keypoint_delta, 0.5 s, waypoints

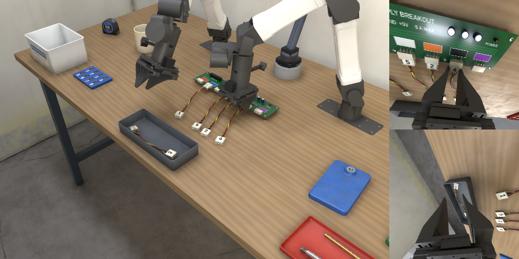R -177 600 957, -38 85 -35, 70 52 49, 36. L 135 702 969, -10 99 -10, 68 0 -73, 21. Camera 723, -2 63 78, 100 3 0

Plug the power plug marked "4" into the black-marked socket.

R500500500504504502497499498 L499498500513501487490501512
